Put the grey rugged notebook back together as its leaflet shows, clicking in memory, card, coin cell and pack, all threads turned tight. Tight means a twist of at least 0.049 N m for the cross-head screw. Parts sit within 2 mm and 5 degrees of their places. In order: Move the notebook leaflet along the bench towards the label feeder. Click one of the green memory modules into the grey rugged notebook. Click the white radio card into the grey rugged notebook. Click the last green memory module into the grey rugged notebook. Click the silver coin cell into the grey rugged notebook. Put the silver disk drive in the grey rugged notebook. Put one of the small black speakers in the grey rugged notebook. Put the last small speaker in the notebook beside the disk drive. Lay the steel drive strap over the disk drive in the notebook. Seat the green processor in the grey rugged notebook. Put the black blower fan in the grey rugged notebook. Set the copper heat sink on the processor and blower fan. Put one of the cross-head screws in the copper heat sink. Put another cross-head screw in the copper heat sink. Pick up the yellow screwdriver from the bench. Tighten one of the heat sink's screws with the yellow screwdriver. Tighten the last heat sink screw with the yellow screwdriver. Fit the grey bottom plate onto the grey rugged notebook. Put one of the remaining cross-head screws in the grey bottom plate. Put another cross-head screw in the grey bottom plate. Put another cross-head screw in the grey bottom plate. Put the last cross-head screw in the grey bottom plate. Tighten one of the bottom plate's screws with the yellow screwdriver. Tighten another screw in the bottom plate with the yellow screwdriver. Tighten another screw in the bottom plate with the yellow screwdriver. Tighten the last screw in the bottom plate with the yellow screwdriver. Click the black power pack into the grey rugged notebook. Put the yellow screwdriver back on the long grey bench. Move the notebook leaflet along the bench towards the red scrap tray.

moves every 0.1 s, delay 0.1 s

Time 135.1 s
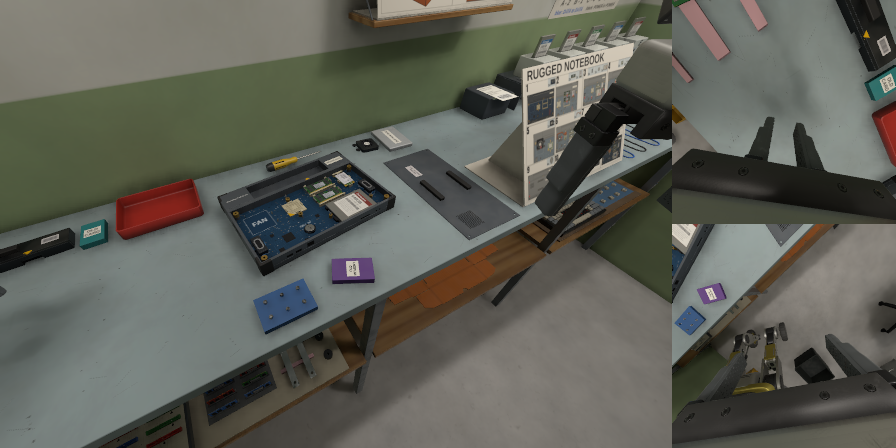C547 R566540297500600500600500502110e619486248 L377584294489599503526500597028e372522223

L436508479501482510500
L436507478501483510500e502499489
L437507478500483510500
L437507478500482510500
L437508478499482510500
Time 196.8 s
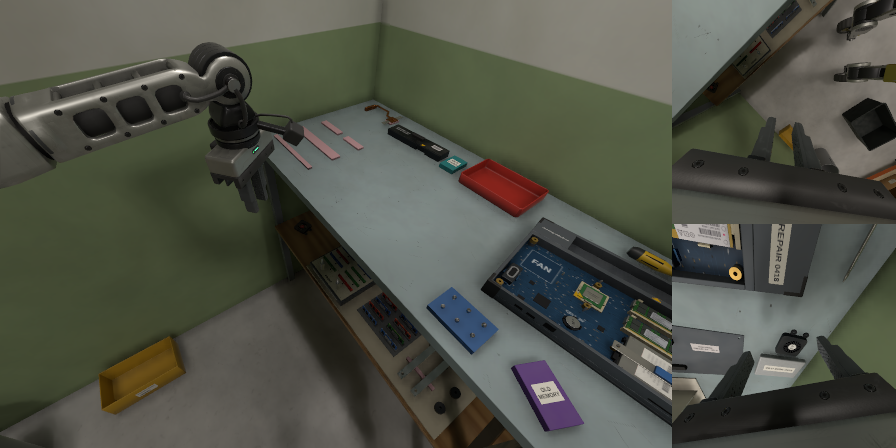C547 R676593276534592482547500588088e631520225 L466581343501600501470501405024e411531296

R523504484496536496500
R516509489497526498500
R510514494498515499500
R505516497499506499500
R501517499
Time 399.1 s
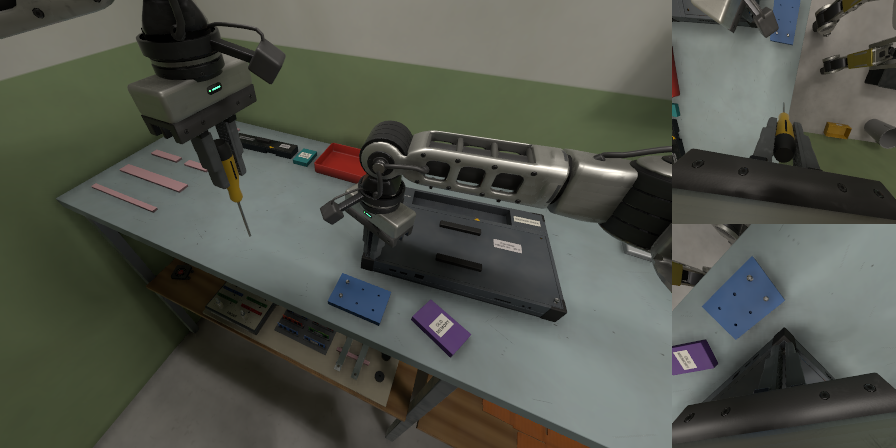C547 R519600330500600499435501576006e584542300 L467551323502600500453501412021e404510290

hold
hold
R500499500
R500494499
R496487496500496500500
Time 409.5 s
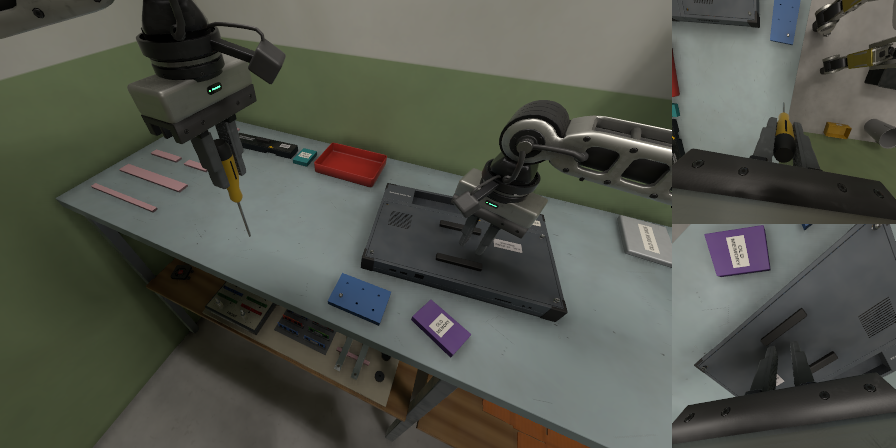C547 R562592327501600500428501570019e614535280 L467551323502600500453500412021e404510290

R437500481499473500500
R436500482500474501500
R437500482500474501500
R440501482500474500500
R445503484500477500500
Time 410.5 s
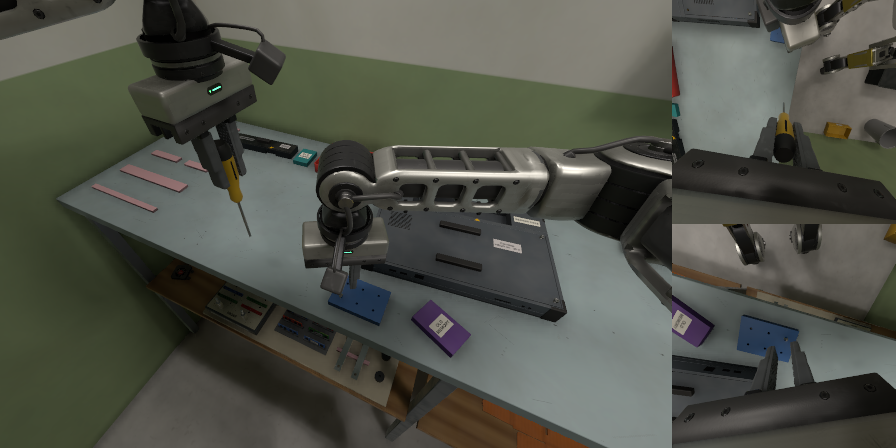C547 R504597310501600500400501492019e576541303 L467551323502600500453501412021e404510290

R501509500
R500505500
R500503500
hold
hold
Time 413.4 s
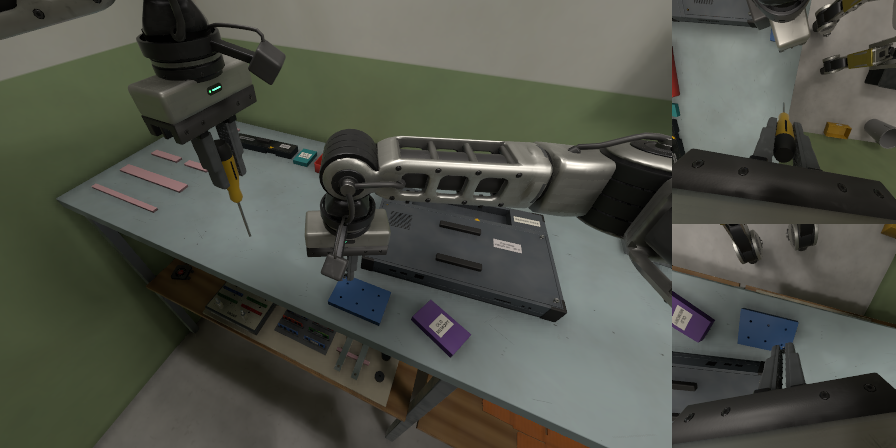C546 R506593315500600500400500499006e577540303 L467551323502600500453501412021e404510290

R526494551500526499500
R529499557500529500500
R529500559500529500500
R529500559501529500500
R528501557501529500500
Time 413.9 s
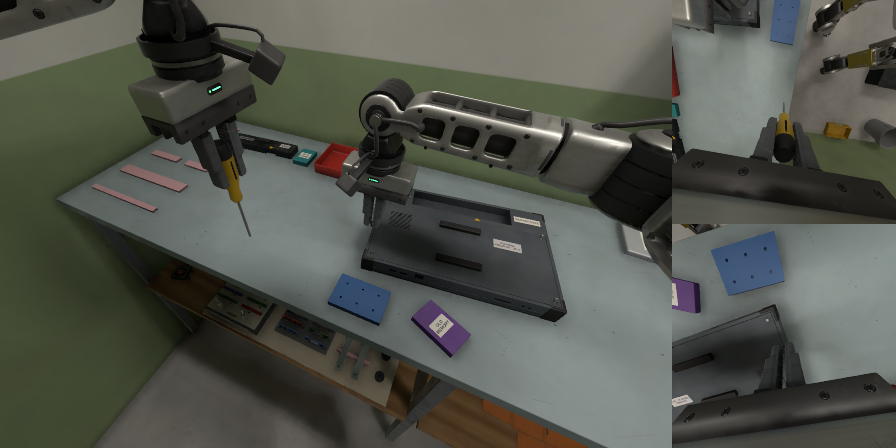C547 R520591344500600499412501547006e580537303 L467551323502600500453501412021e404510290

R525504549501525499500
R519507538501519499500
R511510524501512500500
R505513512501506500500
R501511505
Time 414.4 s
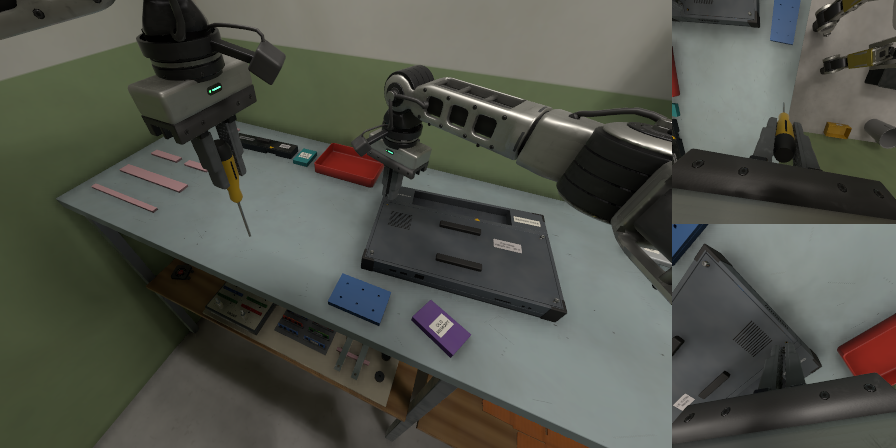C547 R531594364500600499434501576006e573536305 L467551323502600500453501412021e404510290

R500507502
R500504500
hold
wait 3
R499501500
R499503500
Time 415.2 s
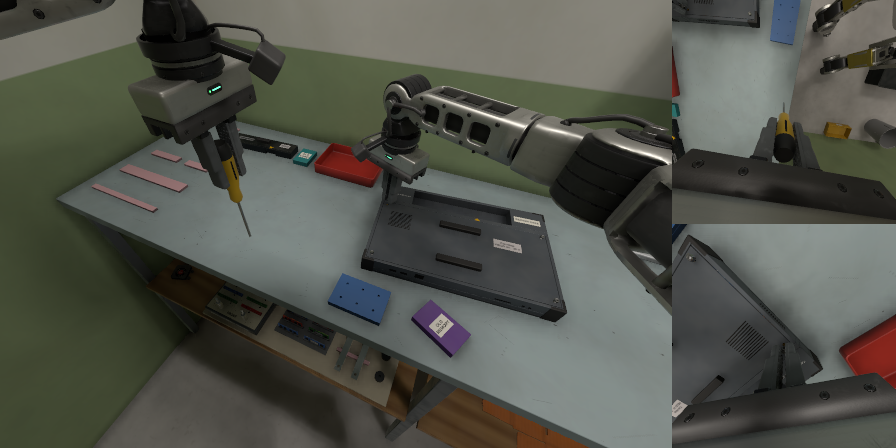C547 R531597364500600500435500576006e571538305 L467551323502600500453501412021e404510290

R499506499
R499507499
R499507500
R500505501
R500505500
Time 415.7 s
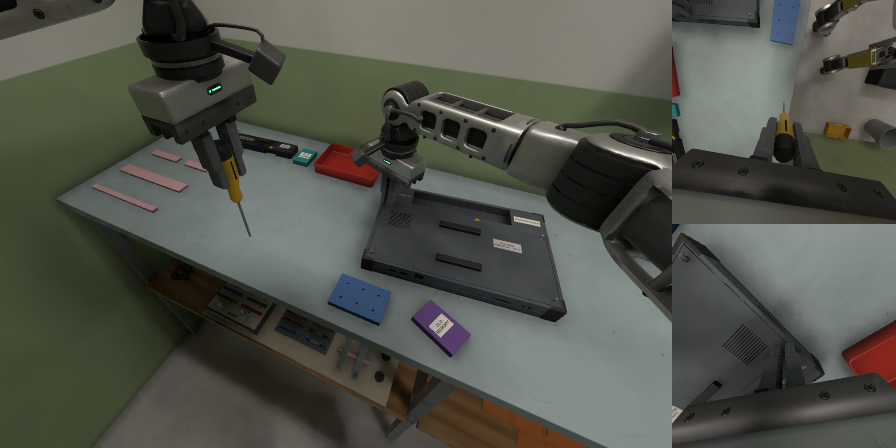C547 R531599364500600500435500576006e571539305 L467551323502600500453501412021e404510290

R500505500
hold
hold
hold
R499503500500500500510
R499503500500500500507
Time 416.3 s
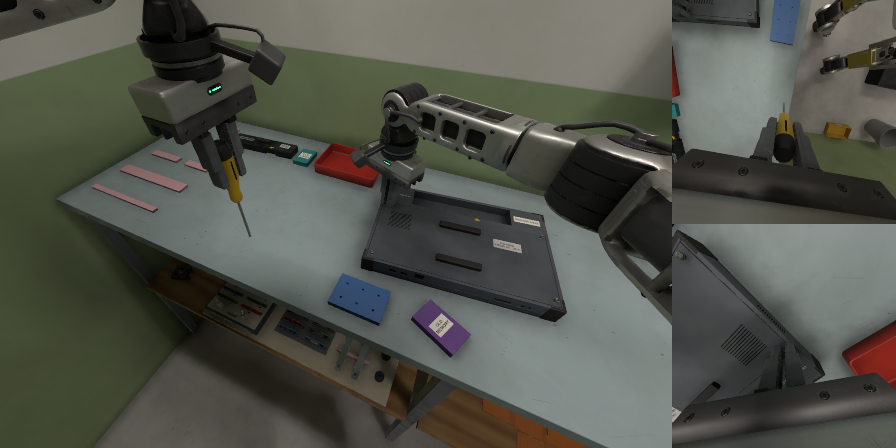C546 R531600365500600500435500576006e571539305 L467551323502600500453501412021e404510290

hold
hold
R500499499 L502500500500497500500
R500494499 L505501501500490500500
R504487496500497500500 L512503502500480500500
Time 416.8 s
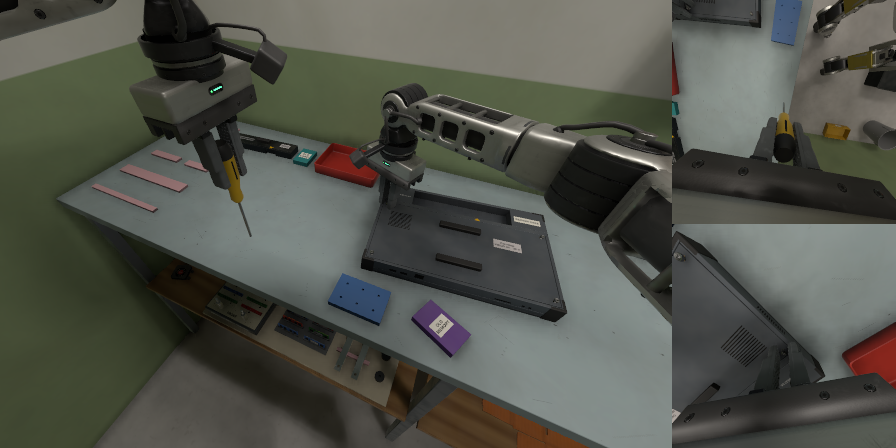C547 R530600364500600500435500576013e571539305 L467552323502600500456501410021e404510290

R510481490500491500500 L519504503500467500500
R520481480500483500500 L524505503500457500500
R530485468499474500500 L528506503500451500500
R538489460499467500500 L529506504501448500500
R542493455500463500500 L529506504501446500500e525490509
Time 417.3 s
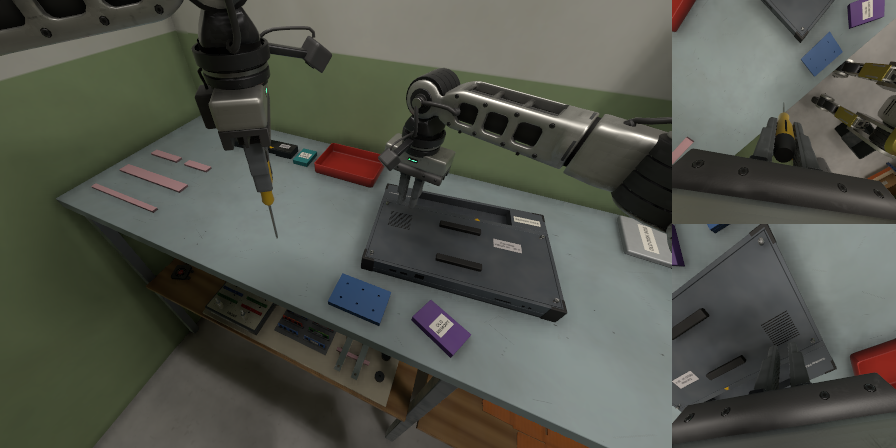C547 R540592354501600500415500553013e585536301 L479554325501600501526500403021e412508294

R544495452500461500500 L529506504500446500500
R545495451499460500500 L529507504500446500500
R545495452499460500500 L529507504500446500500
R544496452499460500500 L529506504501446500500
R544496452499461500500 L529506503501446500500
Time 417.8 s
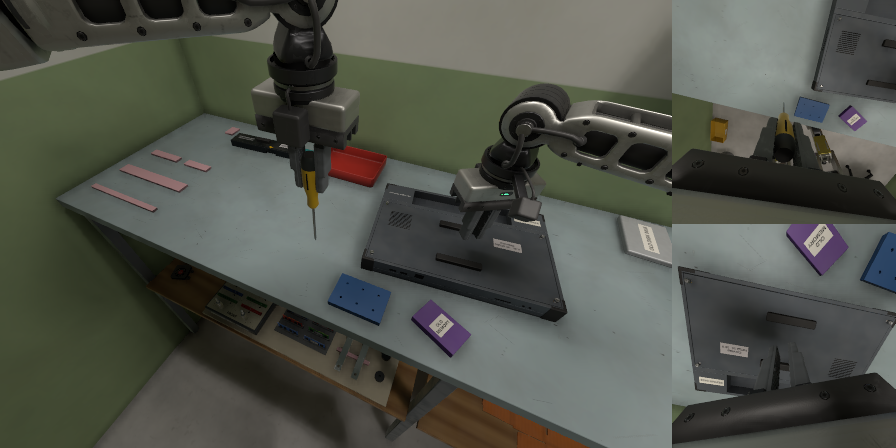C547 R564588328500600501401500483013e614533281 L495558327500600501595501470021e427505299

R545495452499461500500 L529507503500447499500
R545495452499460500500 L529507504500447499500
R544495452499460500500 L529506504500446500500
R543495454499462499500 L528506503501448500500
R540496458500465500500 L526508503501453500500
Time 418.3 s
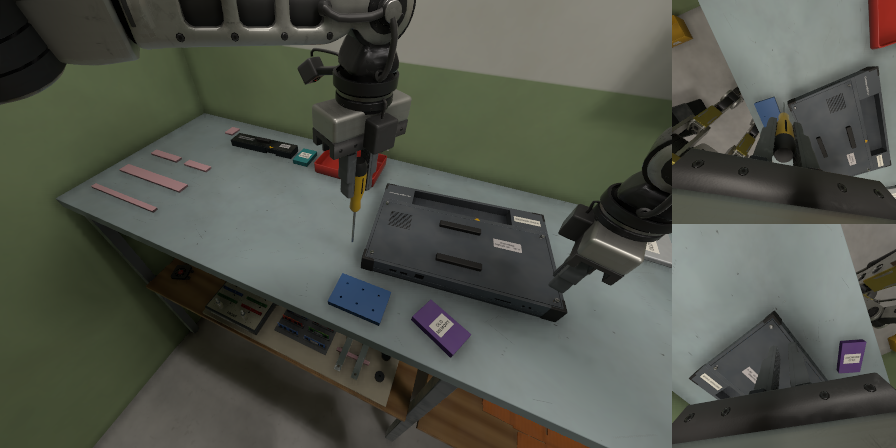C547 R585586305500600501432500426013e630527248 L509561329499600501583501556021e443503301

R531497466499472500500 L520510503500463500500
R521498477499481500500 L513512502500475500500
R512498488499489500500e499499482 L506511501500486500500
R505499495 L502508500
R501500499500499499500 L501505500
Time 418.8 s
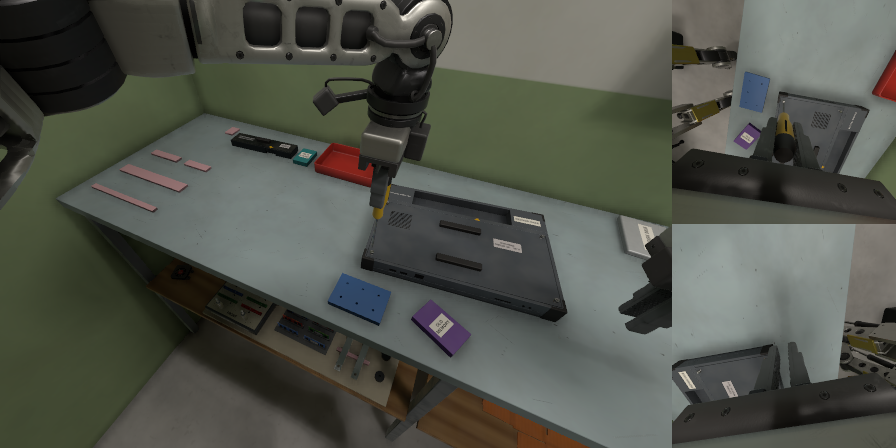C547 R600584289500600500471500404013e631522225 L518566330498600500537501593021e453505301

hold
R500500500500500500500
R500500500
hold
hold
L499501500500499500500
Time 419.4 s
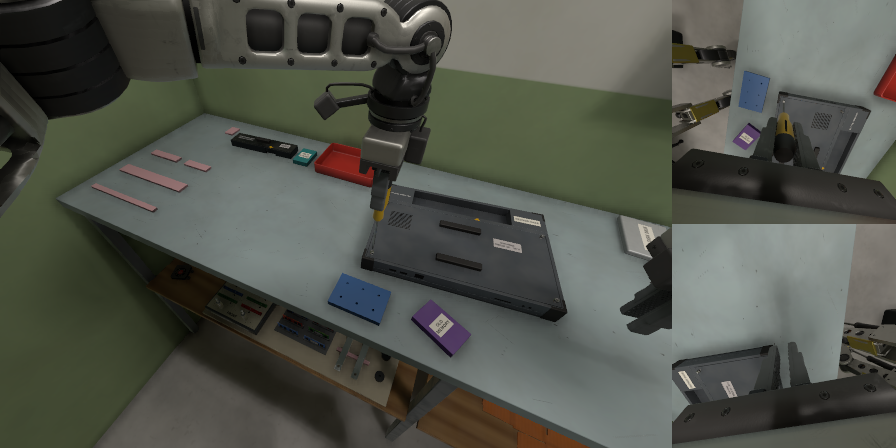C547 R600584289500600500472500404013e631522224 L519568330498600500537501593021e454505302

L499503500
L499505500500498500500
L500506500
L500505500
L500504500
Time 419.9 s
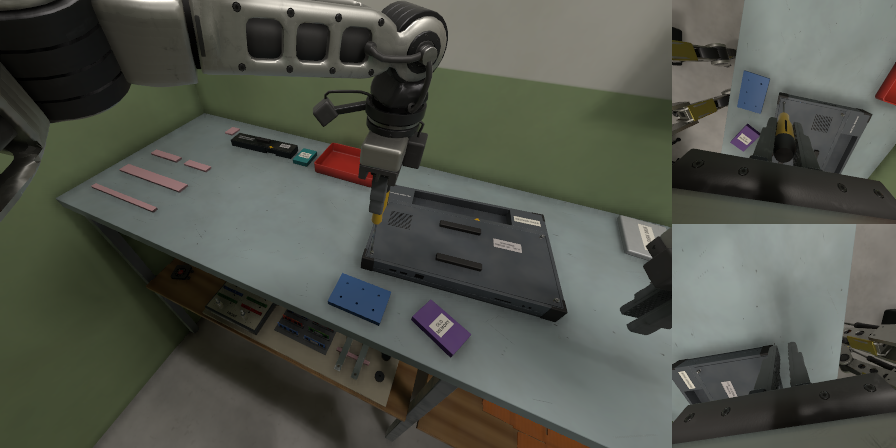C547 R600584289500600500472500404013e631522224 L518569330498600500534501594021e453506302

hold
hold
hold
L500502501500524500500
L500502501500549500500
L500502501500559500500
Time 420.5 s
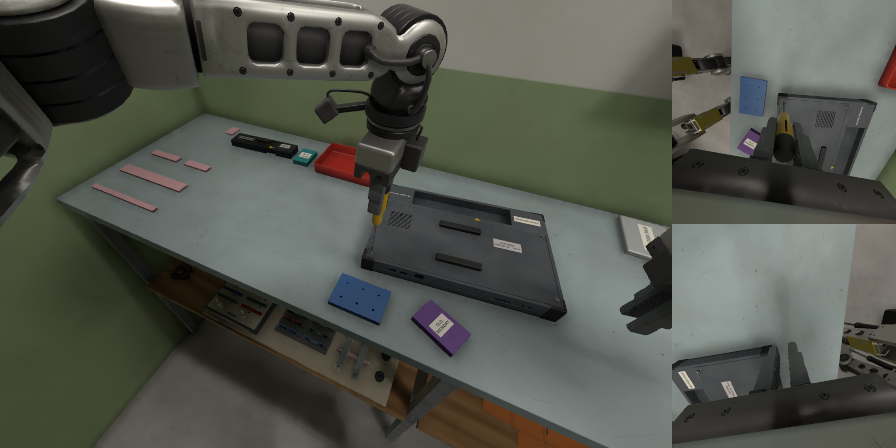C546 R600584289500600500472500404013e631522224 L518570330498600500555501583021e453507302

L500502502500560500500
L501502502500560500500
L501502501500560500500
L501502501500560499500
L501502501500560499500
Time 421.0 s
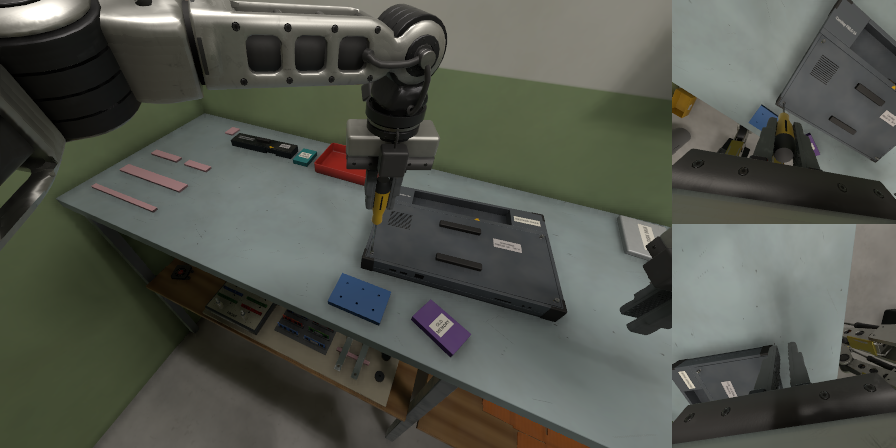C546 R600584289500600500472500404013e631522224 L519570331499600501600501499021e453510303

L501502501500560499500e498503501
L502502500501560500500
L502502500501560499500
L501502500500560499500
L501502500500560499500
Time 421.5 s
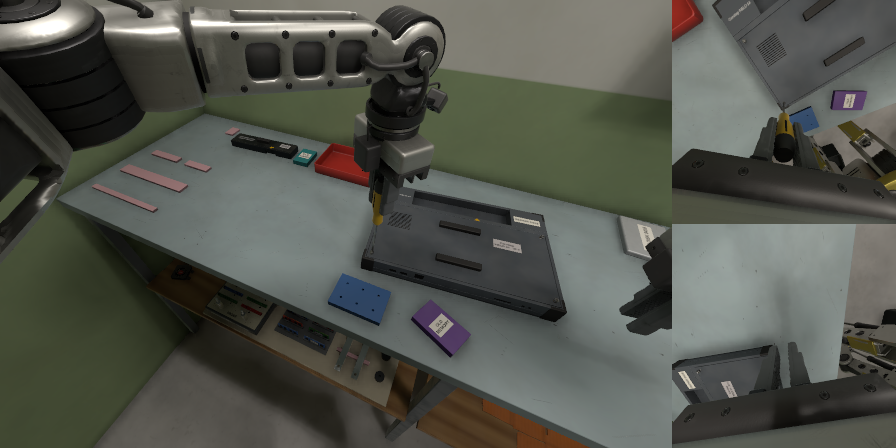C546 R600585289500600500472500404013e631522224 L519570330500600501545501410021e452513304

L501502499500560499500
L501502499500560499500
L500502499500560499500
L500502499500560499500
L500502499500560499500
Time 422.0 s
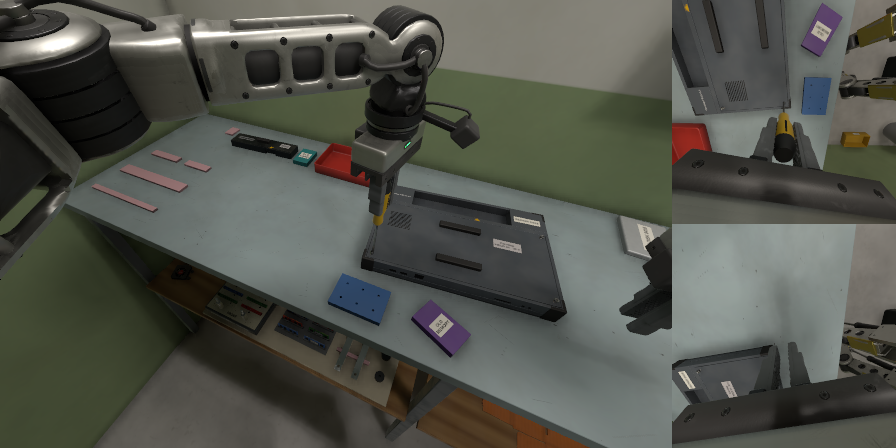C546 R600585289500600500472500404013e631522224 L519570330501600499432500427021e452516304

L500502499500560500500
L499502499500560500500
L499502500500560500500
L499502500500560499500
L499502500500560500500
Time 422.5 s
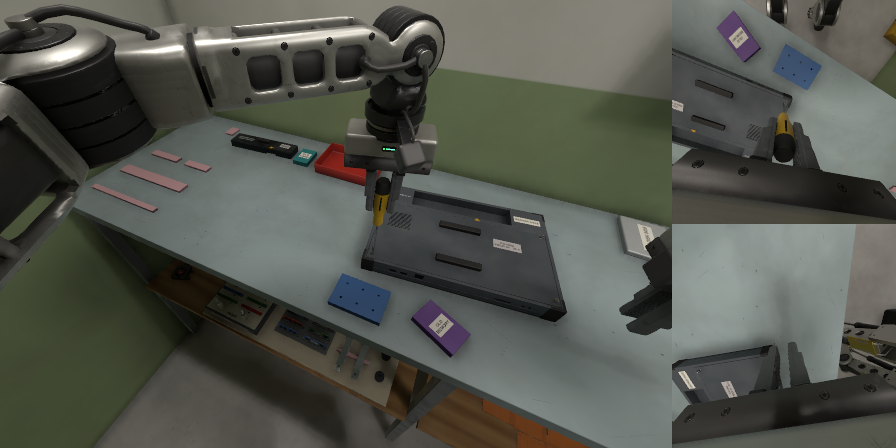C546 R600585289500600500472500404013e631522224 L519570329500600498401500517021e452517304

L499501501500556500500
L499499501500536500500
L500496500500510500500
L500496500500480500500
L501497499500457500500
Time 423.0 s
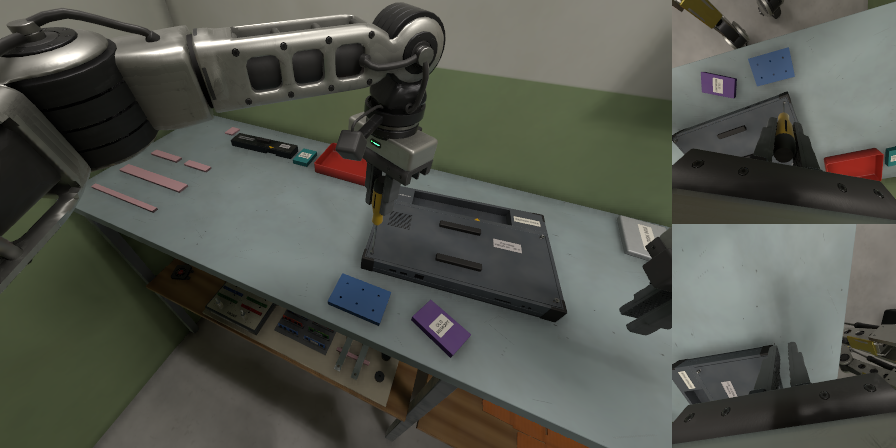C547 R600585289500600500472500404013e631522224 L518569329499600499436500577021e452518304

L501499500500447500500
L501500500500446500500
L501500500500446500500
L501500500500445500500
L501500501500445500500e499494499
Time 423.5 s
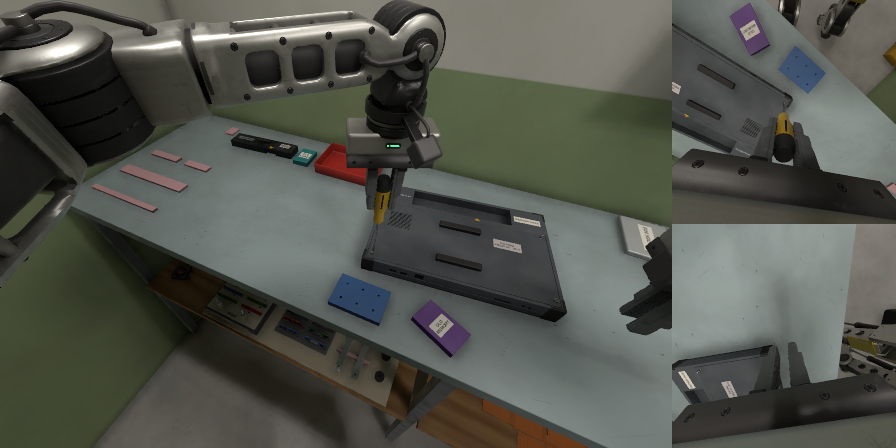C547 R600585289500600500472500404013e631522224 L519569329500600499400500490021e452517304

L501500501500445500500
L501500501500445499500
L501500501500446500500
L500500501500446500500
L501500501500445500500
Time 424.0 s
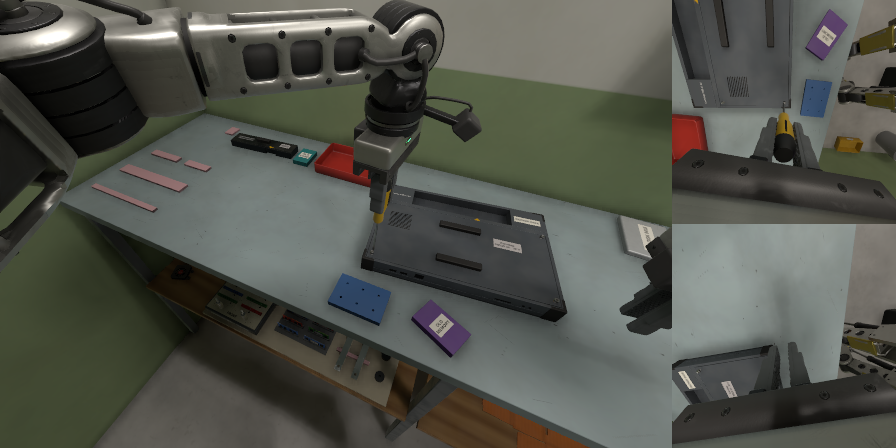C547 R600584289500600500472500404013e631522224 L519569330502600499447500415021e451515304

L500500501500445500500
L499499501500445500500
L499500501500445500500
L499500501500446500500
L499500501500446500500
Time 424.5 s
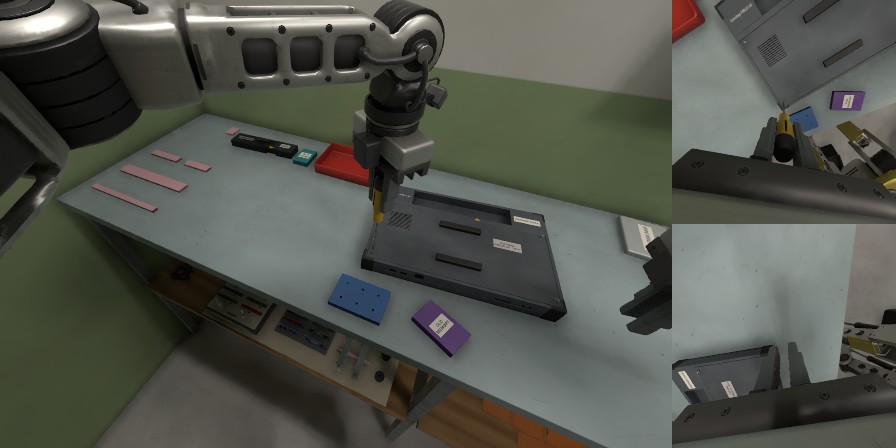C547 R600584289500600500472500404013e631522224 L519569331501600501545500411021e451512303

L499499500500445500500
L499500500500445500500
L499500500500445500500e503491498
L499500500500445500500
L499499500500445500500
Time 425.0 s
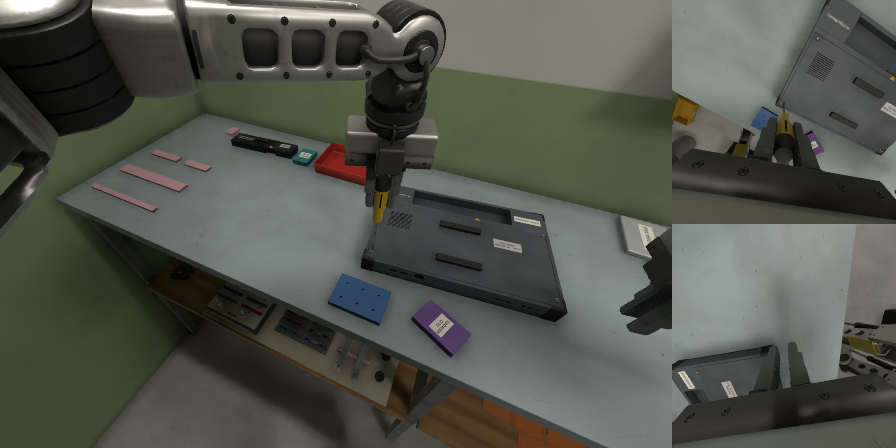C547 R600584289500600500472500404013e631522224 L519569331500600502600500502021e452509303

L499500499500446500500
L499500499500449500500
L500500499500468500500
L500500500499488500500
L500503500
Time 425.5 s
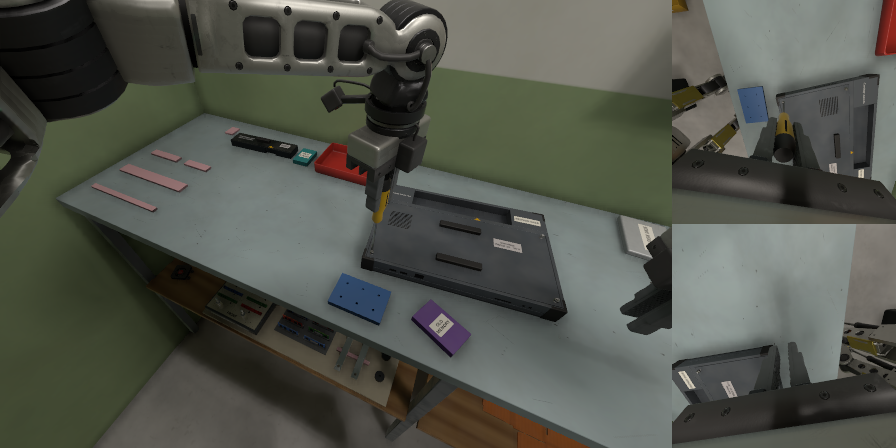C547 R600584289500600500472500404013e631522224 L518569330499600501570500571021e453506302

L500505500
L500504500
hold
hold
L500502501500523501500
L500502501501545500500
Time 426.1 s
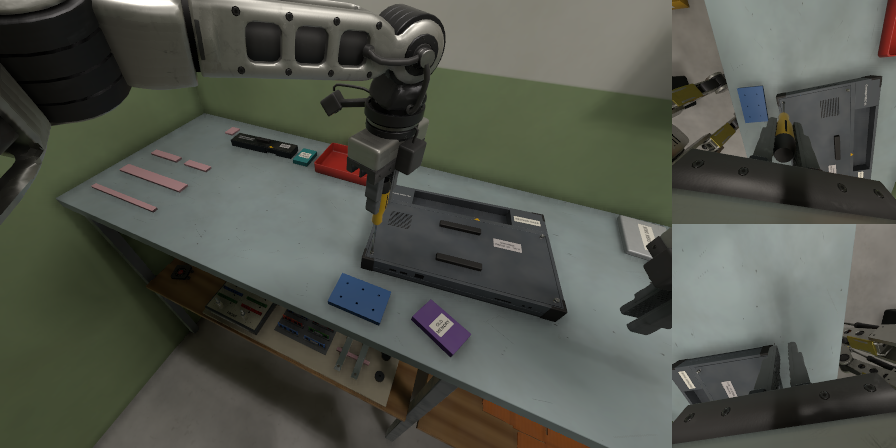C546 R600584289500600500472500404013e631522224 L518570330499600500569500573021e453507302

L500502501501554500500
L500502502500555500500
L501502502500556500500
L501502501501556500500
L501502501501555500500
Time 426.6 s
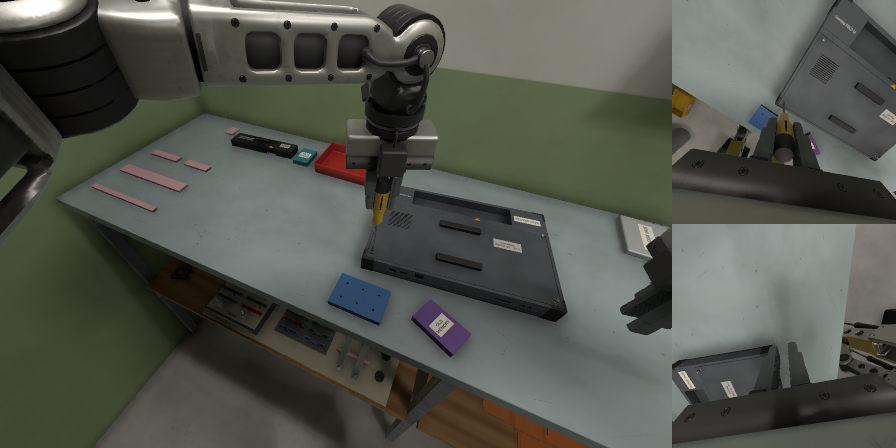C546 R600584289500600500472500404013e631522224 L519570331500600501600500499021e452510303

L501502501501555500500
L501502501501556499500
L501502500501556499500
L501502500500555499500
L502502500500555499500
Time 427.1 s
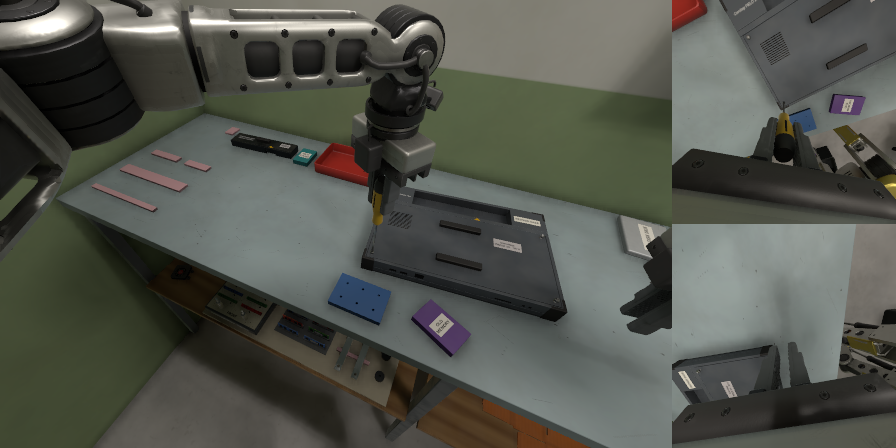C546 R600584289500600500472500404013e631522224 L519570330501600501542500409021e452513304

L501502500500556499500
L501502499500556499500
L501502499500556499500
L500502499500555499500
L500502499500555499500
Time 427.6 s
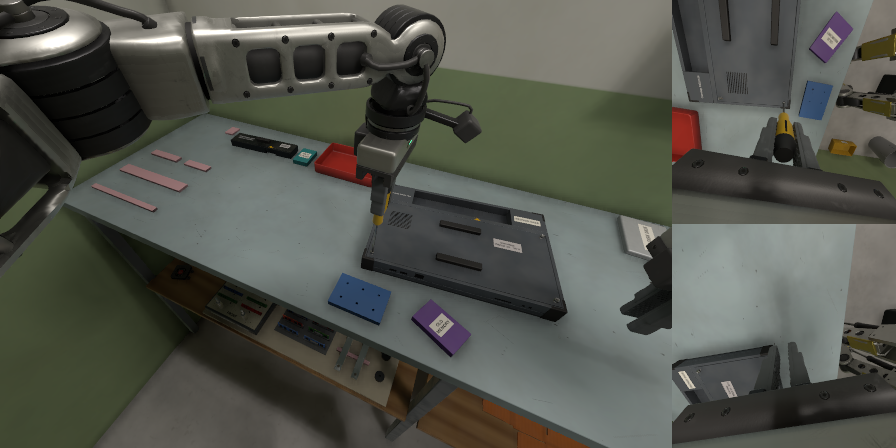C546 R600584289500600500472500404013e631522224 L519570330500600499445500416021e452515304

L500502499499556499500
L499502499499556499500
L499502499499556499500
L499502499500556500500
L499502500500555500500
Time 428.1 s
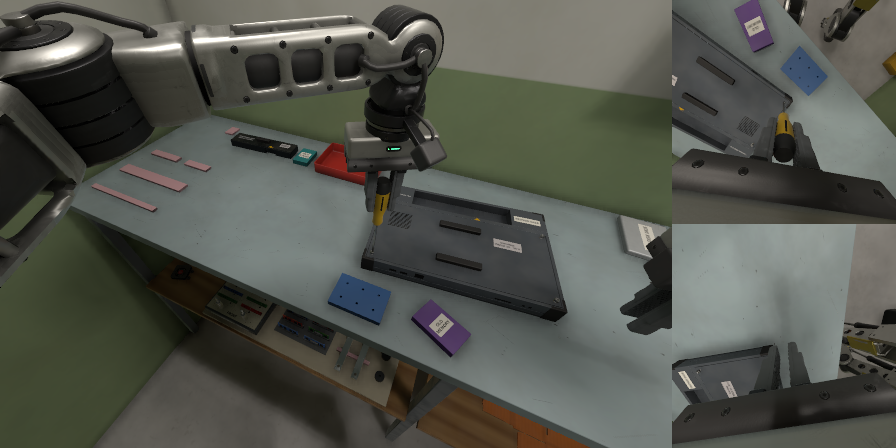C547 R600584289500600500472500404013e631522224 L519570329500600499400500503021e451517304

L499502500499555500500
L499501501499552500500
L499499500500534500500
L500496500500509500500
L500496499500479500500
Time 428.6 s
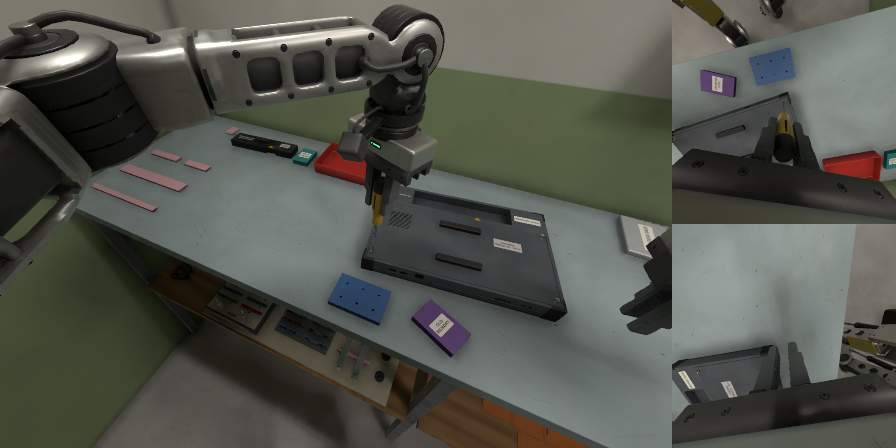C547 R600584289500600500472500404013e631522224 L518570330499600499439501579021e451518304

L501498499500457500500
L501499500500448500500e499493499
L502499500500446500500
L502500500500445500500
L502500500500445500500
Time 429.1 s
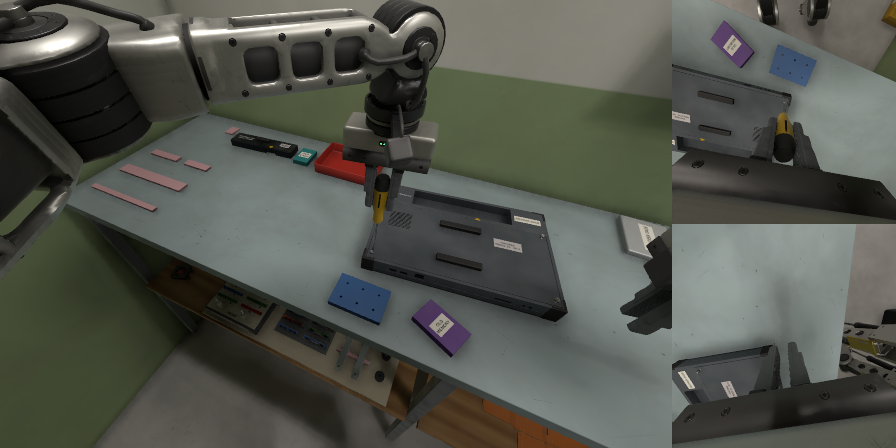C547 R600584289500600500472500404013e631522224 L519569329500600499405500530021e452516304

L501500501500446500500
L501500501500446500500
L501500501500445499500
L500500501500445499500
L500500501500445500500
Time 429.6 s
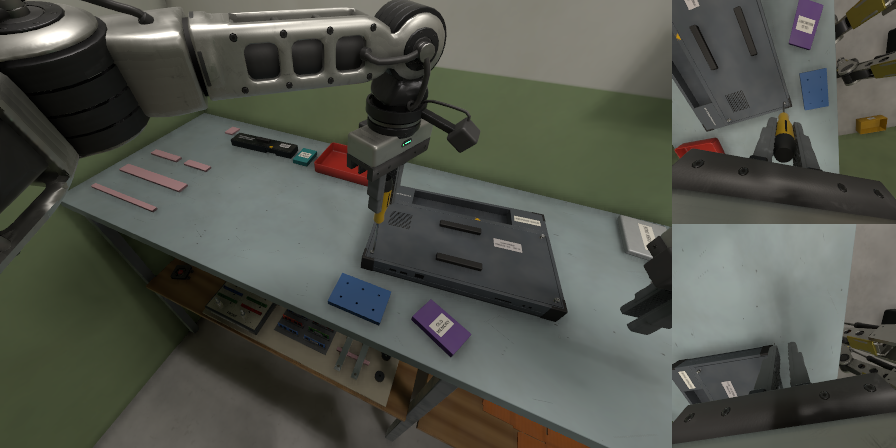C547 R600584289500600500472500404013e631522224 L520569330502600499431501427021e452514304

L500500501500445500500
L500500502500446500500
L500500502500446500500
L500499501500445500500
L499499500500445500500
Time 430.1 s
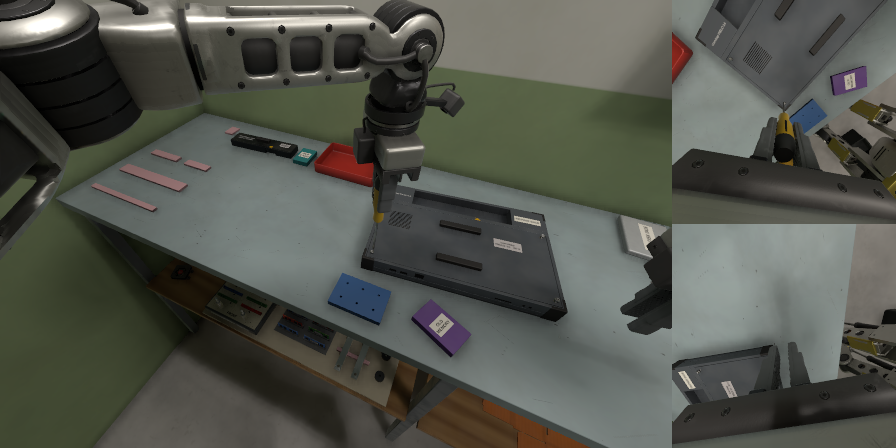C547 R600584289500600500472500404013e631522224 L519569331502600501516501401021e452512303

L498500501500445500500
L498500501500445500500
L499500500500445500500
L499500500500446500500
L499500500500446500500e503491498
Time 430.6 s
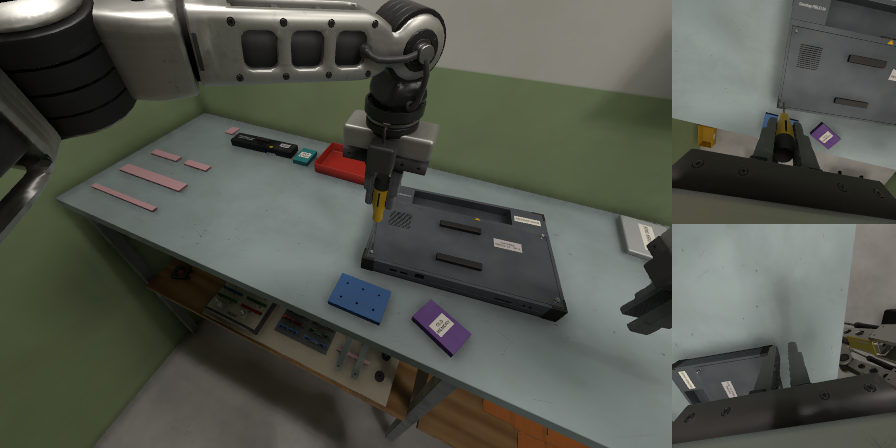C547 R600584289500600500472500404013e631522224 L519569331500600502596500472021e452510303

L498500500500445500500
L499499499500445500500
L499500498499449500500
L500500499500468500500
L500500500500488500500
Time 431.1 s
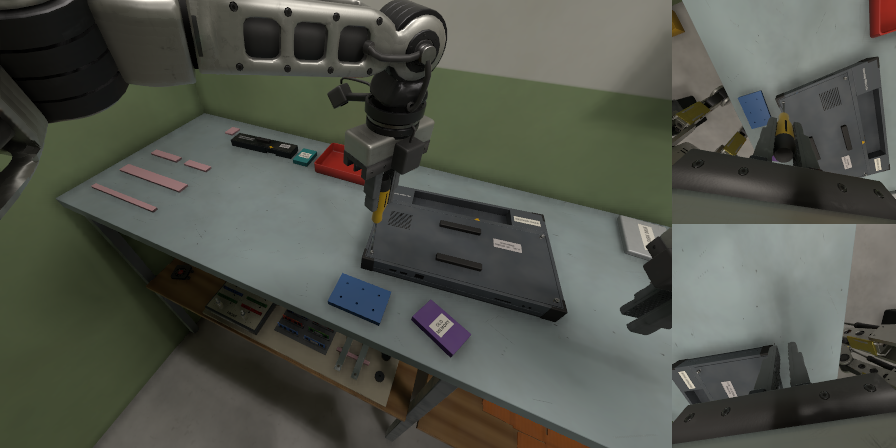C547 R600584289500600500472500404013e631522224 L518569330499600501576500565021e453506302

L500503500
L500505500
L500504500
L500502500
hold
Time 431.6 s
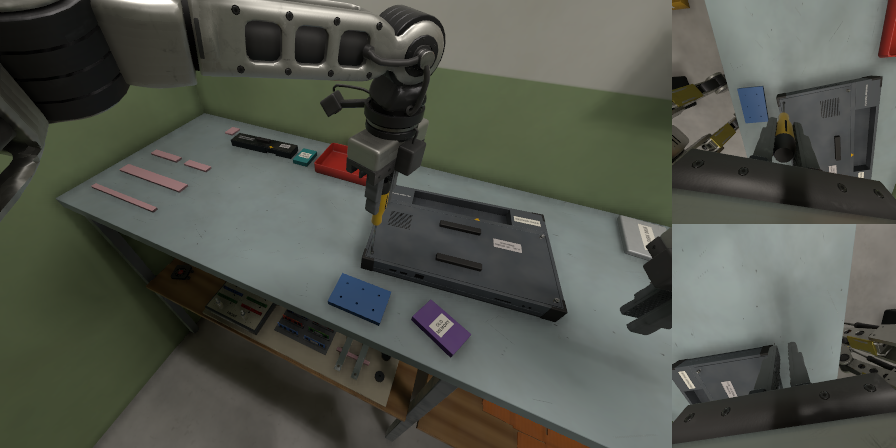C546 R600584289500600500472500404013e631522224 L518570330499600501569501573021e453506302

hold
L500502501500523500500
L500502502500545500500
L501502502500554500500
L501502501501555500500
L501502501501556500500
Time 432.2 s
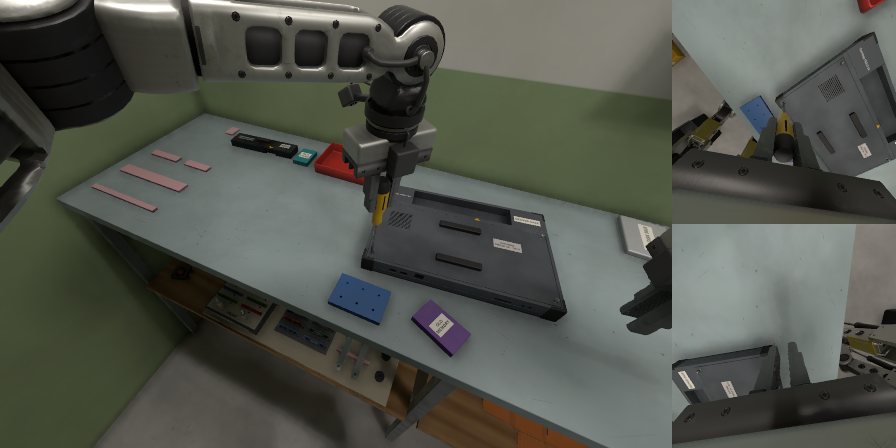C546 R600584289500600500472500404013e631522224 L519570331499600501596501529021e453508303

L501502501500556500500
L501502501500555500500
L501502501500555499500
L501502500500556499500
L501502500501556499500
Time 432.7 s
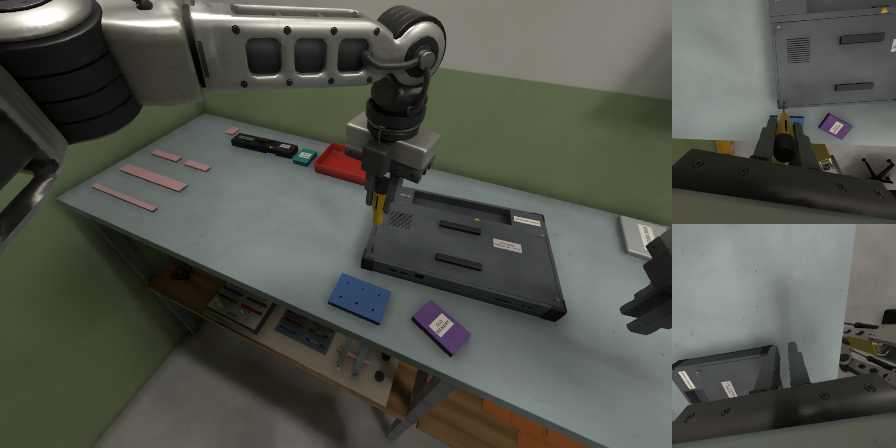C546 R600584289500600500472500404013e631522224 L519570331500600501575501434021e452512303

L501502500501555499500
L501502500500555499500
L501502499500556500500
L501502499500556499500
L500502499500556499500
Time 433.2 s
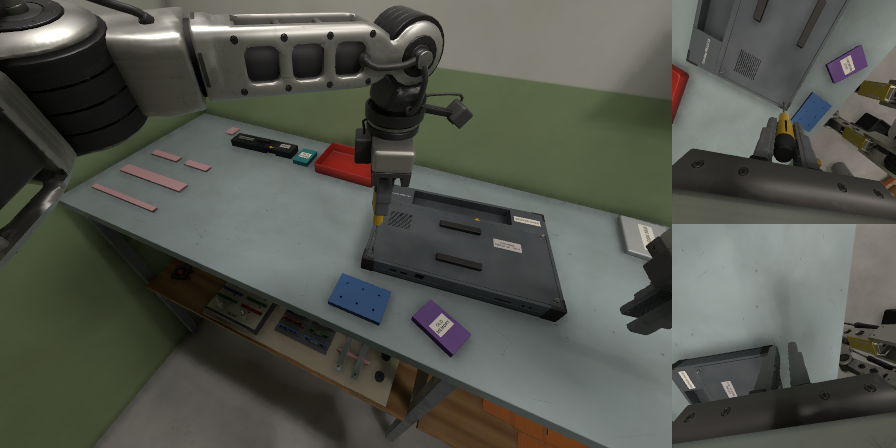C547 R600584289500600500472500404013e631522224 L519570330501600500483500402021e452514304

L500502499500555499500
L500502499500555500500
L500502499500556500500
L499502499500556500500
L499502499499555499500
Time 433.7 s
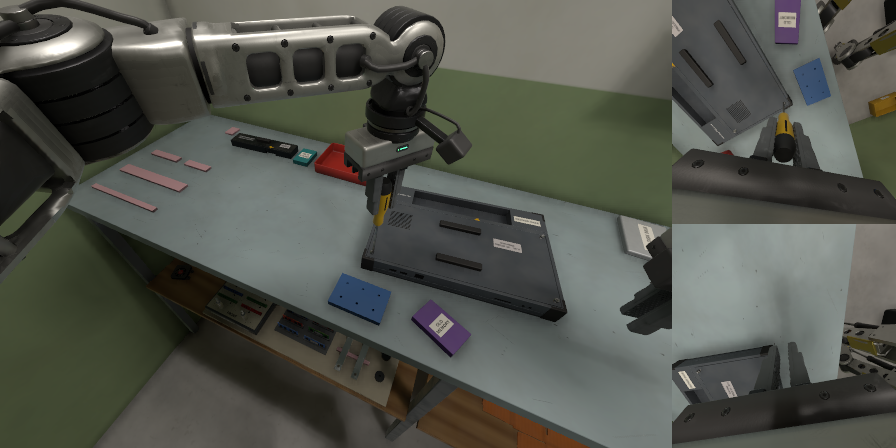C546 R600584289500600500472500404013e631522224 L519570330501600499411500454021e452516304

L498502500499555500500
L499502500500556500500
L499502500500556500500
L499501501500552500500
L499499501500533500500
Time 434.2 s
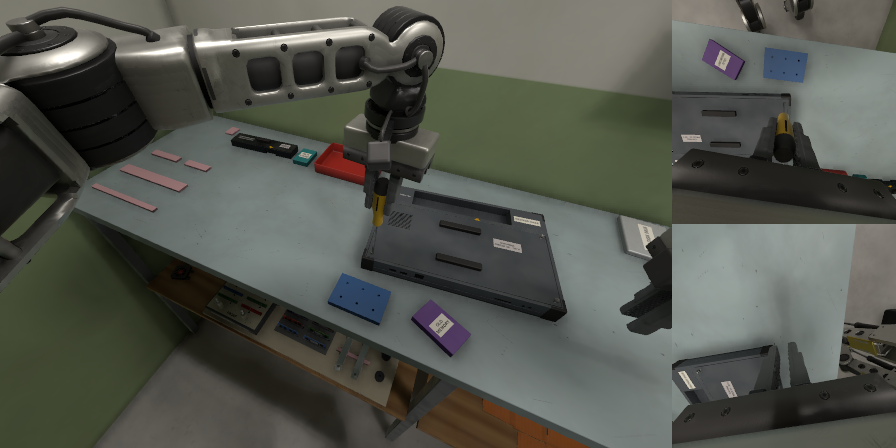C546 R600584289500600500472500404013e631522224 L519570329499600499420500560021e452518304

L499496500500509500500
L500495500500480500500
L501497499500457500500
L502500499500447500500e499494499
L502501500500446500500
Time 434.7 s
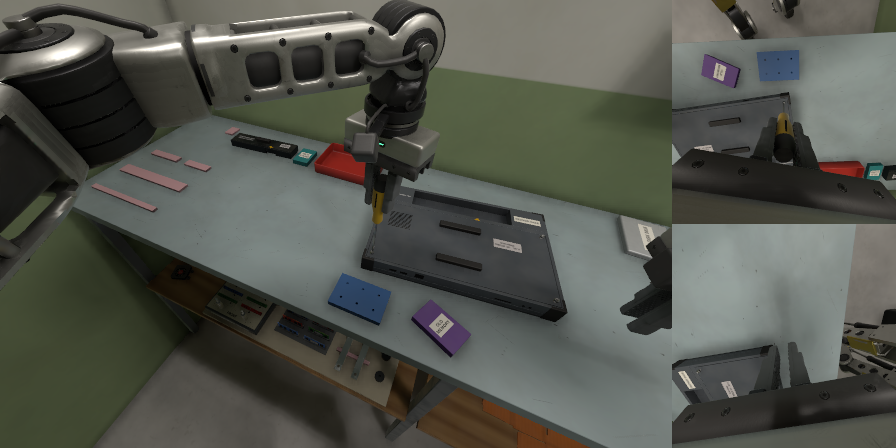C547 R600584289500600500472500404013e631522224 L518569329499600499418500557021e452517304

L501500500500446500500
L501499500500445500500
L501500501500445500500
L501500501500445500500
L501500501500445500500
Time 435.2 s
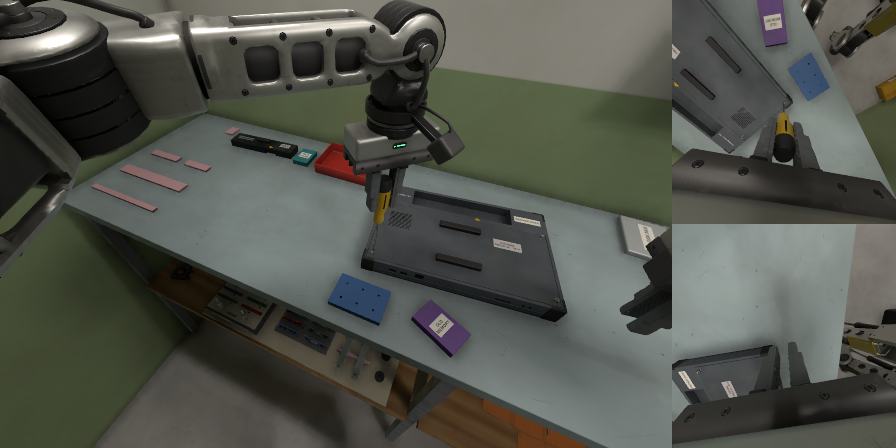C547 R600584289500600500472500404013e631522224 L519569329501600499405500470021e452515304

L501500501500446499500
L501500501500446499500
L500499502500445500500
L500500502500445501500
L500500501500445500500
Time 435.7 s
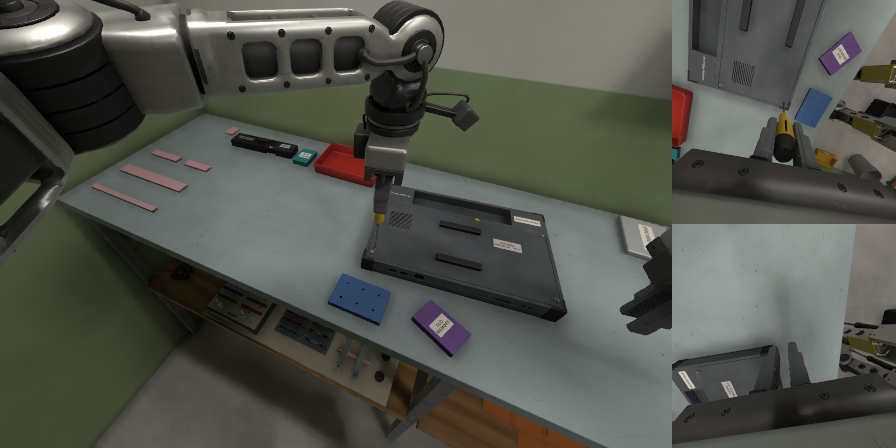C547 R600584289500600500472500404013e631522224 L520569330502600500485500401021e451513304

L499500501500445500500
L498500501500445500500
L499500501500446500500e501491498
L499499501500446500500
L499499500500445500500
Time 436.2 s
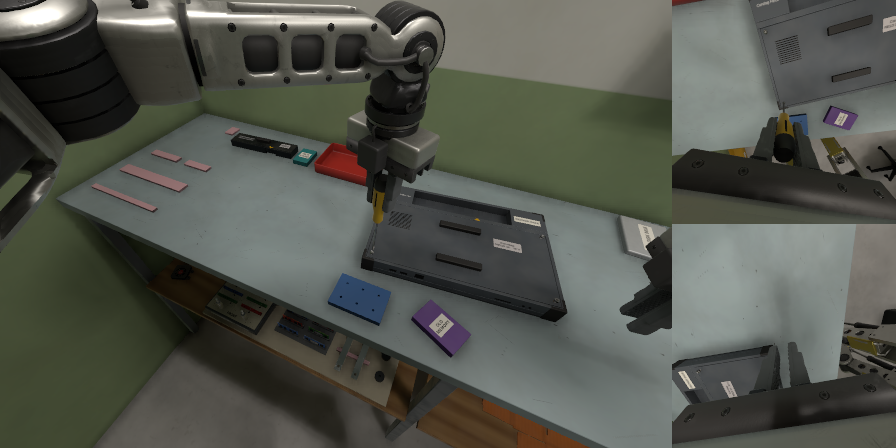C547 R600584289500600500472500404013e631522224 L519569331501600501576500436021e452510303

L498500500500445500500
L498500500500445500500
L499500500500445500500
L499500499500445500500
L499500498500449500500
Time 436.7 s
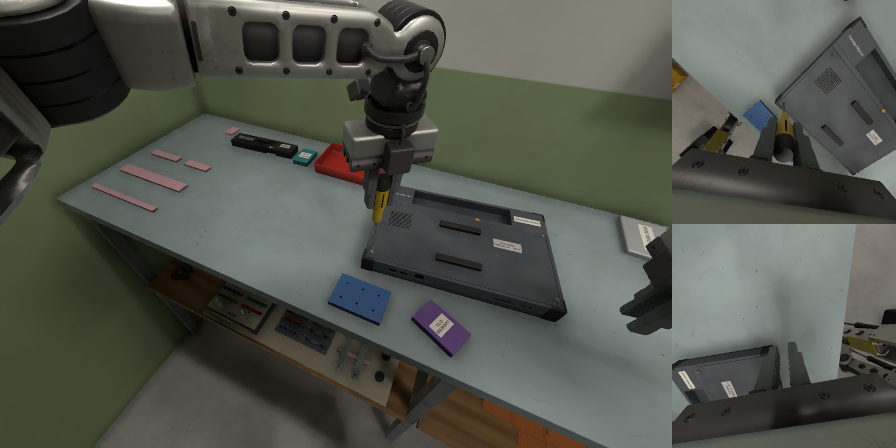C547 R600584289500600500472500404013e631522224 L518569331500600502598500522021e453507302

L500500499500468500500
hold
L500503500
L500505499499500500500
L500504500
